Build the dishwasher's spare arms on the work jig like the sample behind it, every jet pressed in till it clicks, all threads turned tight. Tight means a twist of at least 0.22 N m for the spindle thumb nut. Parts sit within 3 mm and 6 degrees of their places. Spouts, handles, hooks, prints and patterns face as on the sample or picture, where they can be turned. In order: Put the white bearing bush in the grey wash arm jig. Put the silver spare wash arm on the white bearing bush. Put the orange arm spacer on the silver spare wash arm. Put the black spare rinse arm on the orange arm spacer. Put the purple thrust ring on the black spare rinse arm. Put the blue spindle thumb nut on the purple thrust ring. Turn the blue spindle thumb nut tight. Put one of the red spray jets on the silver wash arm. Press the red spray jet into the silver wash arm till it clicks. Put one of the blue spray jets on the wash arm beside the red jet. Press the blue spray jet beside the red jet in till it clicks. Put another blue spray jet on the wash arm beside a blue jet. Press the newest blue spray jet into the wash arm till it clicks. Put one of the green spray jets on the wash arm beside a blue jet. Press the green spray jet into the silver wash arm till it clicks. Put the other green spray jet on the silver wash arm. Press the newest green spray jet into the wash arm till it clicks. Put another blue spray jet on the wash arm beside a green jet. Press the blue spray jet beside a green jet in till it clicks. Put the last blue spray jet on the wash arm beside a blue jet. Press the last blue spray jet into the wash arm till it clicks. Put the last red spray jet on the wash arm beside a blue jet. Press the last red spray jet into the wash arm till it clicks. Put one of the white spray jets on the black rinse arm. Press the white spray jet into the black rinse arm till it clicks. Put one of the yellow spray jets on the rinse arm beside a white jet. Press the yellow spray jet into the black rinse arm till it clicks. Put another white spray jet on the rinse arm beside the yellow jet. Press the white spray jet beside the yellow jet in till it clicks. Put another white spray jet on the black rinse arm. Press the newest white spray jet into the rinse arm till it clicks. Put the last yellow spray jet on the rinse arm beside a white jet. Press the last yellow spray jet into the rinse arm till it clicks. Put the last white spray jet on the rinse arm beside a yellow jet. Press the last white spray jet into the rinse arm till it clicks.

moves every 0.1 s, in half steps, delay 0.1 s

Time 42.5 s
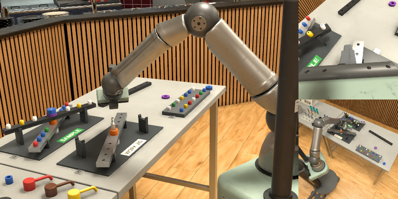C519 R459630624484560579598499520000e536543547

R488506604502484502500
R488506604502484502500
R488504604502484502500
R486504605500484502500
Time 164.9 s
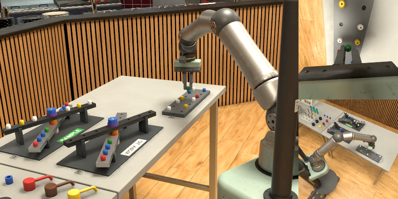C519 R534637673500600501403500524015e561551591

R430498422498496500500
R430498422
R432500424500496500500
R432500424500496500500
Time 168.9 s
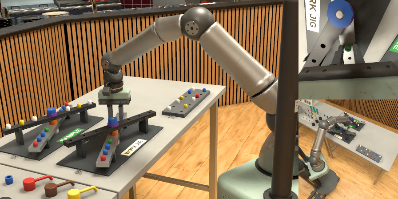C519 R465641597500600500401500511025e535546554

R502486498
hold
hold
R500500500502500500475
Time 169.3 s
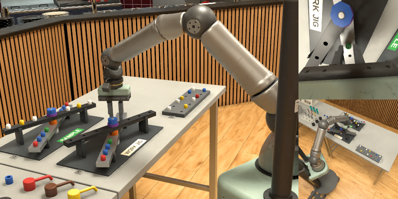C519 R465639596500600500401500511025e536545553

hold
R500502500
hold
R500502500
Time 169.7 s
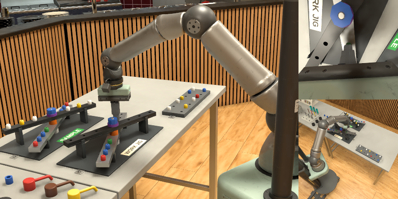C519 R465639596501600501401501511000e536545553

R500508500
R500516500
R500520500
R500528500
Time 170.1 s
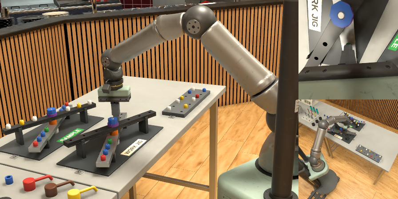C519 R465639596500600501401500511000e536545553

R500532500
R500532500
hold
R500534500
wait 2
R500514500
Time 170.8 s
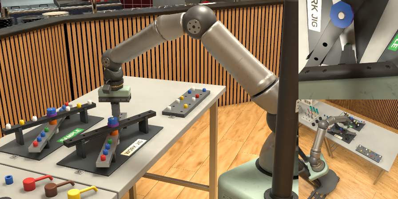C519 R465640596500600501401500511000e536545553

R500496500
R500476500
R503462504500500502530
R520474529500502502500
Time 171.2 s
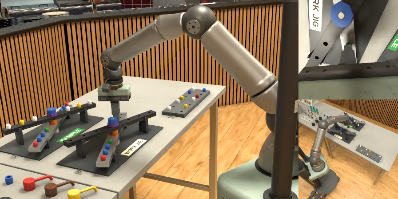C519 R465636596500600501401500511000e537544553

R540494555
R551504573500504498500
R557506580500504500500
R562506586500504500500
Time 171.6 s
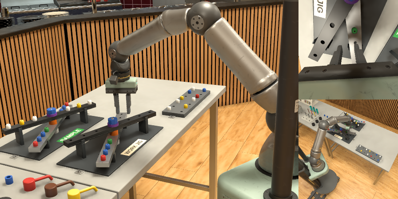C519 R474635609501600501401500514030e541543559

R562504588500504500500
R560506586500504500500
R562506588500504500500
R562504586500504500500
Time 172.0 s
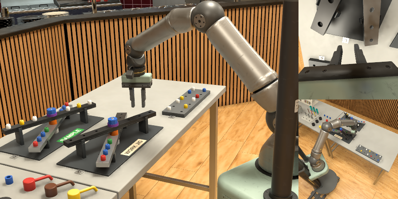C519 R490636631500600500401500517030e545544568

R560504586500504500500
R560506586500504500500
R562506586500504500500
R562506586500504500500
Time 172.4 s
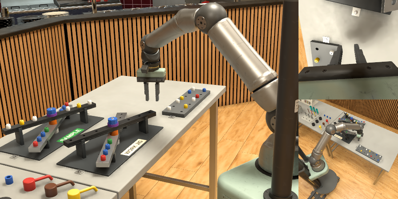C519 R503637650500600500402500520030e549548579

R560504586502504500500
R560506586502504500500
R562506586500504500500
R562506586500504500500
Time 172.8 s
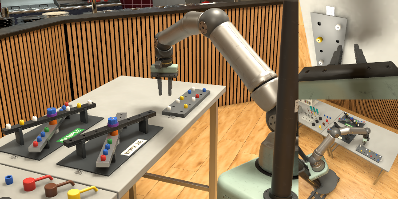C519 R517638669500600500403500523030e554555590

R560504586500504500500
R560504586500504500500
R562506586500504500500
R559506584502504500500
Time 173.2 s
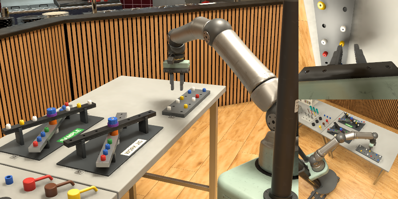C519 R529639686500600499403500526030e559567604

R557508580502504500500
R543516561500504500500
R525524536
R509516515
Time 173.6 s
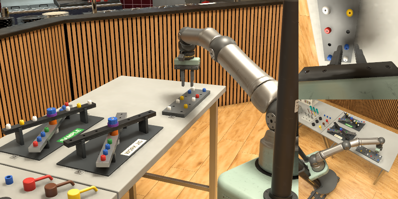C519 R540642701500600499404501528030e566585615

hold
hold
R498500500
hold
R500502500
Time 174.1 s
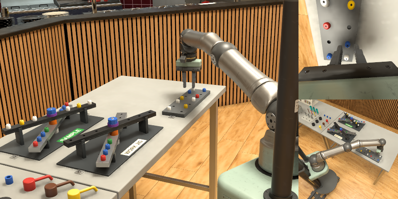C519 R541643702500600500404500528030e566586615

R502512500
R502520500
R502522500
R500520502
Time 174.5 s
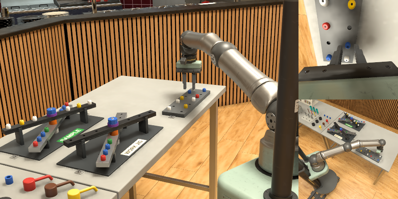C519 R541646702500600500404500528030e566585615

R500516500
R500512500
hold
R500504502
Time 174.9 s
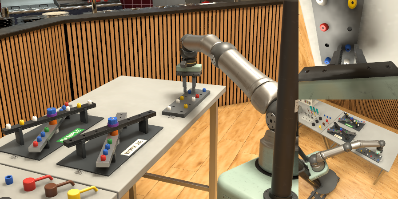C519 R541649702500600500404500528030e566586615

R502502500502500500470
hold
hold
hold
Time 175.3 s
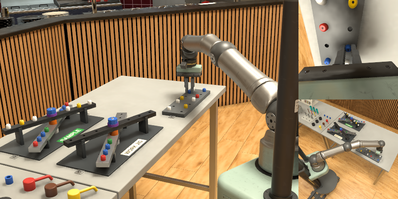C519 R541650702501600501404500528015e565585615

hold
hold
R498484500
R498466498
R494452491
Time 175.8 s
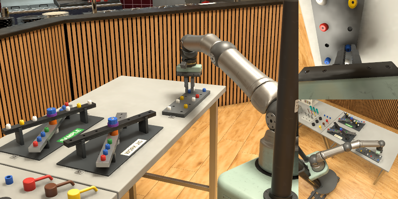C519 R541647702501600501404500528015e565584615

R484448479
R462460452498500500500
R443478430
R437492419
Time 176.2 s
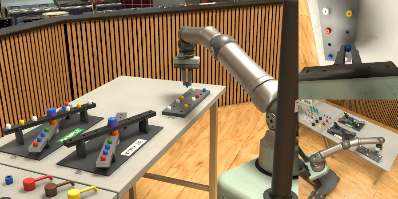C519 R535638695500600500404500528015e561571607

R437498417
R437498417
R435498419
R435498419
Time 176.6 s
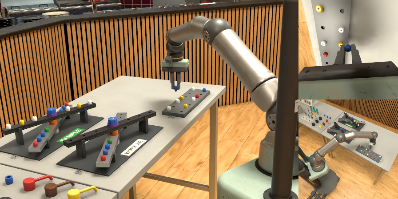C519 R519637674500600500404500528015e554557593

R435498419
R437496419
R437498419
R435498419
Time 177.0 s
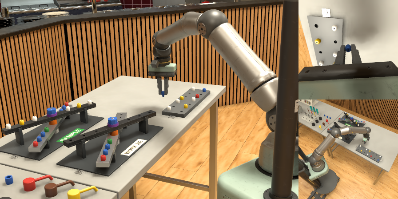C519 R504637656500600500404500528015e549550582

R435498419
R435498419
R435498419
R437500417
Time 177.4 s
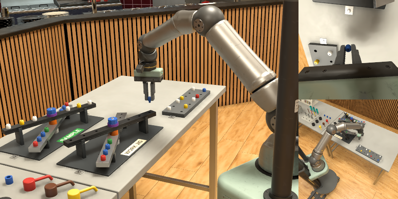C519 R490636638500600500404500528015e544547572

R437498419
R435496419
R435498419e473500456
R437500419
